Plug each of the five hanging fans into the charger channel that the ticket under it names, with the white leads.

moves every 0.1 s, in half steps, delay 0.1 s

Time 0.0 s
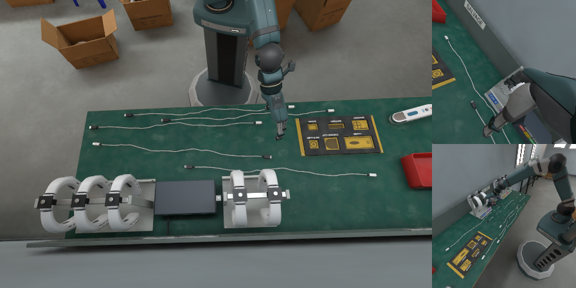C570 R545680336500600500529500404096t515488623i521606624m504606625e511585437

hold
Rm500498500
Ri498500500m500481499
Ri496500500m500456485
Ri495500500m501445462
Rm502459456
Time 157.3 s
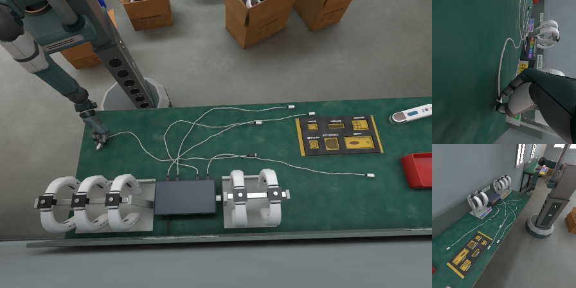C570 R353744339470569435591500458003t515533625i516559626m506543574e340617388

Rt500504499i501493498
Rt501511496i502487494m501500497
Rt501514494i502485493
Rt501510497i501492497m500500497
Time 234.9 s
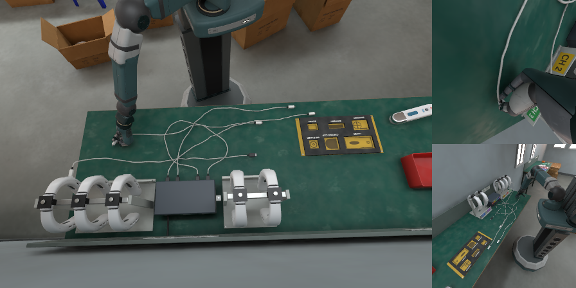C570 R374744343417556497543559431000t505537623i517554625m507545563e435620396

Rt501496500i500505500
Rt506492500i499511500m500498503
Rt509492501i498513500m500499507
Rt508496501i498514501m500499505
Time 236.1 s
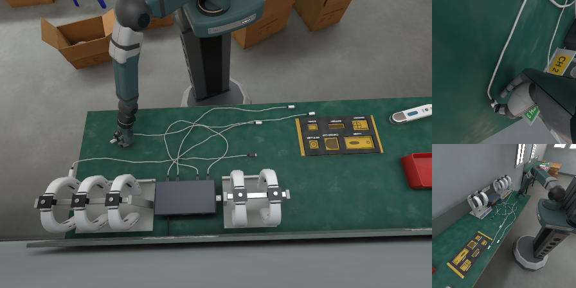C570 R376742343417556495543558431011t515529625i515566625m506543572e436618396

R524490503502496499500m500500502
R520478502
R515466502502498499500i500503501
R511458501i501493500
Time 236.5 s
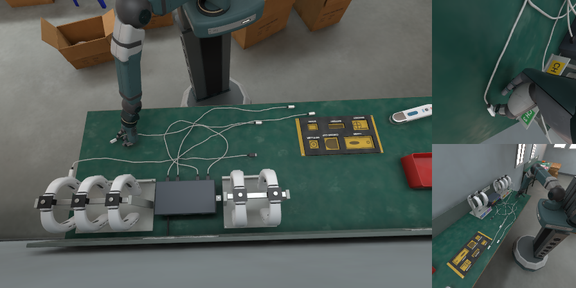C570 R381740343417556494544559432015t515529625i514575626m506543574e438614396

R509460501i501490499
R506474500500500500500
Ri500495499
hold
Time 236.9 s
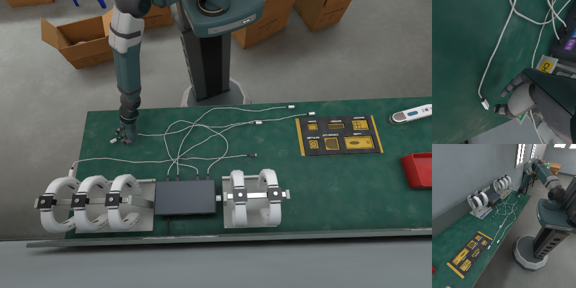C570 R383733344418556494545559433011t515529625i515567626m506543574e440607397

hold
R484510497499512490500
R469522493500524481500
R462526491499530477500
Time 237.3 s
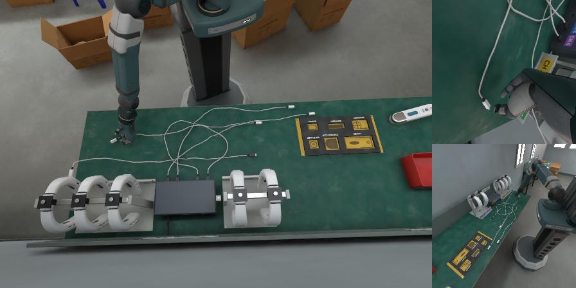C570 R380735343421562500543556429010t515529625i515565626m506543574e438610397

R464524492500530479500
R479514494500520487500
hold
R499500498500500500500
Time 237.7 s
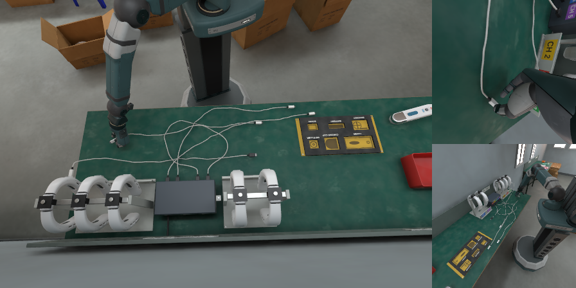C570 R375739342429569511538551423010t515529625i515565626m506543574e436616397

hold
hold
R496506501
R490512503500502500500
R489516504
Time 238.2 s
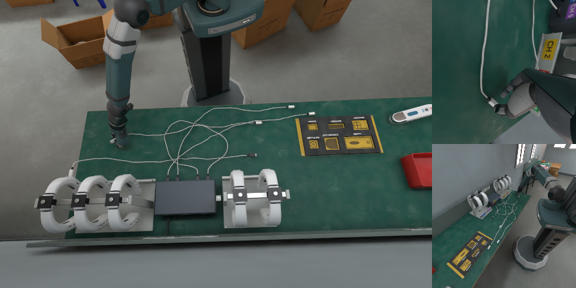C570 R374739343429569511538552423010t515529625i515565626m506543574e435618397

R488514502500502500500
R490512501
R490510501500502500500
R492508502
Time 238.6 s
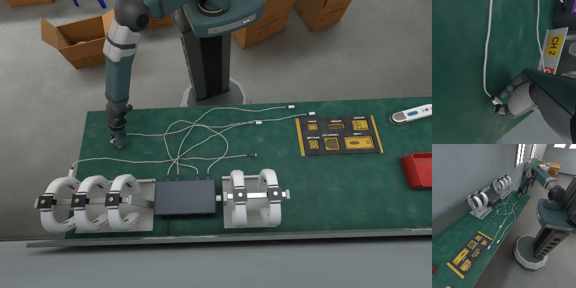C570 R372742343429569512537552423010t515529625i515565626m506543574e434621397

R494508502t501505500i501495500
hold
R497508503t500505500i500496501
Rt500505500i500497501
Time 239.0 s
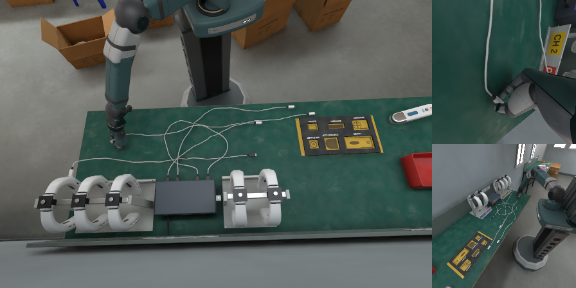C570 R371743343429569512537551422004t515532625i516559625m506543574e434622397

Rt500504499i500499500
Rt501510497i501494497m500500498
Rt501515494i502488494m500500497
Rt502516494i502487494m500500497
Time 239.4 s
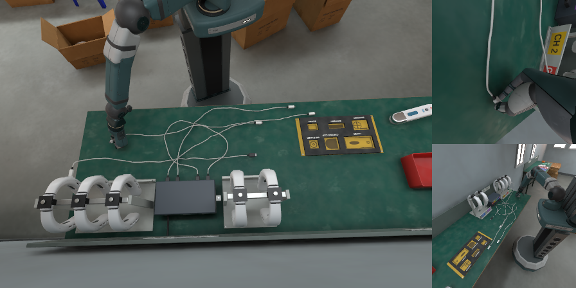C570 R371743343429569512537551422001t515534625i516557625m506543573e434622397

Rt502516495i502486495m500500497
Rt502510497i501492497m500500497
Rt502501500i500498500m500500497
Rt503499500i500500501m500500497
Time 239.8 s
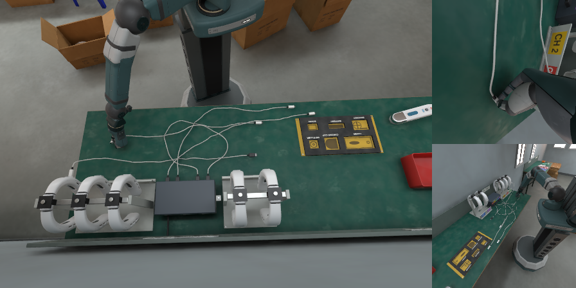C570 R371743343429569513536551422000t514541622i517552623m506543570e434622397

R503498501t503500500
R504490501t502501500m500500499
R506482500494504502500t500501500i500500499m500500501
R508476500489508504500t499499500i500501499
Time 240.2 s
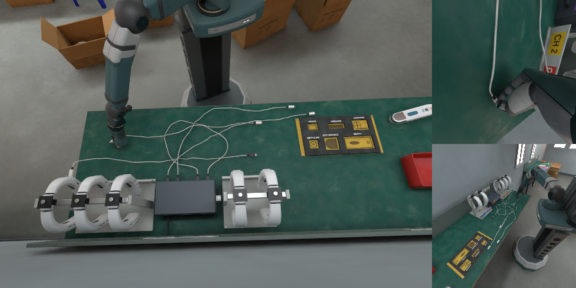C570 R371742343429569513536551422000t516540623i517552624m506543567e434620397

R510478499482514503500t499489501i499512501m500500502
R508480500478518503500t500488501i499513501m500500504
R508482500474520504500t500490501i499512501m500500505
R506480500472520505500t500494501i499506501m500499503
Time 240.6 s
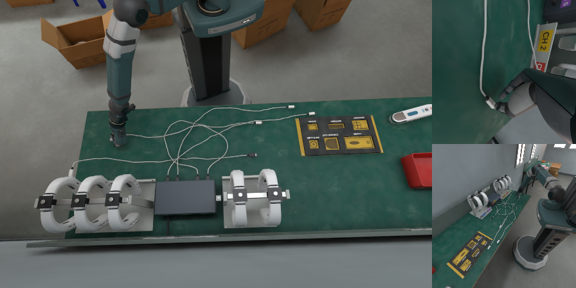C570 R373738343429569511526540412008t515530624i516563625m506543571e435614398

R508482500471518503500m500500502
R506482500471518503500m500500501
R506482500471518503500
R506482500471516501500
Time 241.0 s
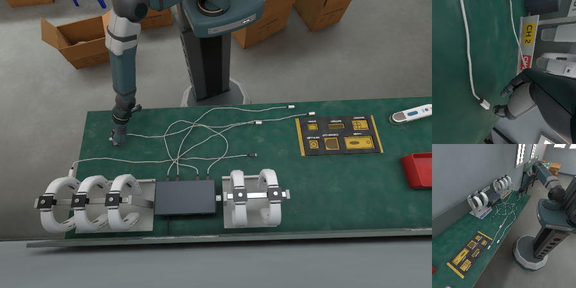C570 R375734343428569506512521403015t515526625i515567626m506543573e436611398

R508482500471516501500
R506484500471514501500
R504490501482508502500
hold
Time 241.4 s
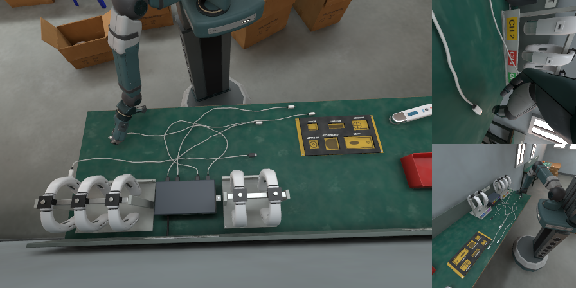C570 R376730342428570500501501400015t515526625i515567626m506543574e436610399

hold
hold
R502496527499498511500
R505494549500496519500
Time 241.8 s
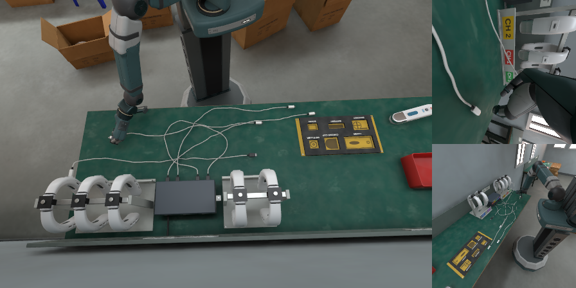C570 R376730343427569499502500400015t515526625i515567626m506543574e436610399

R502512539501496516500
R497532516500498508500
R492544502
R492542500
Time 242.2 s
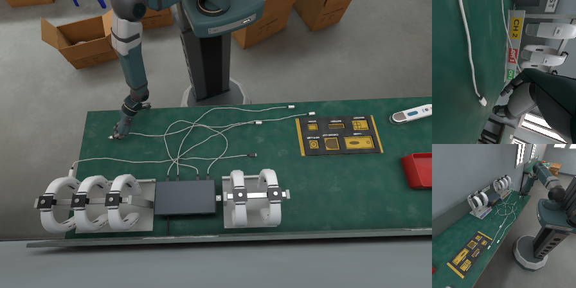C570 R376733349421562498503500400015t515526625i515567626m506543574e434613399

R496524499
R500508500
hold
R500500500
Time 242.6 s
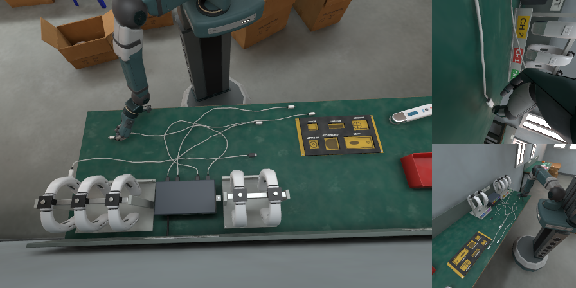C570 R375738349421561498503500400015t515526625i515567626m506543574e433618399

R497500499
R491508499500502500500
R482516497
R478520496500502500500
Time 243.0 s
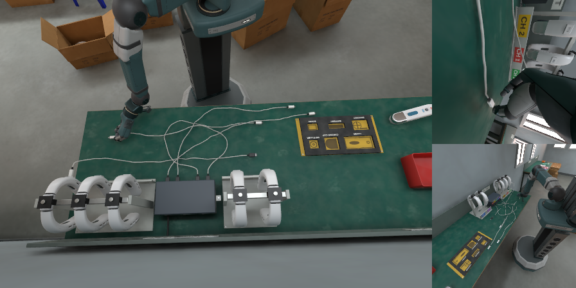C570 R373739349421561498502500400015t515526625i515567626m506543574e432621399

R480520498500502500500
R487518498
R491516497
R495514497
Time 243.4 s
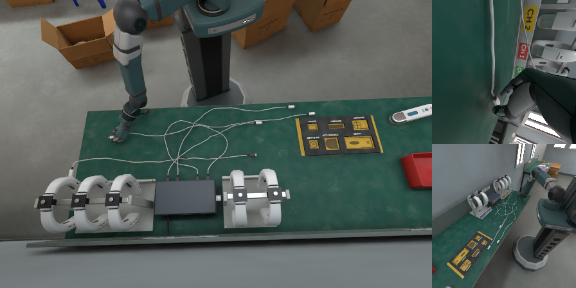C570 R370743348421561499501500400015t515526625i515567626m506543574e431625399

R498512501
R500506500
hold
Rt500506500i500494500
hold
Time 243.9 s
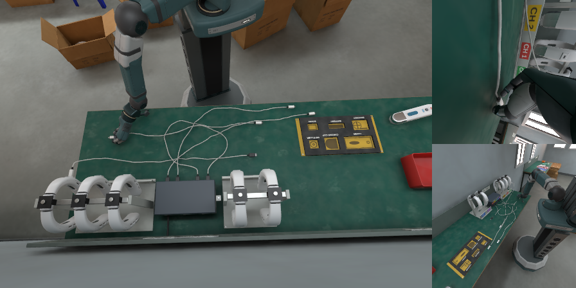C570 R370745348421561499501500400015t515526625i515567626m506543574e431627399

Rt500506500i500494500
Rt501506500i501493500
Ri501494500
Rt500505500i501493500
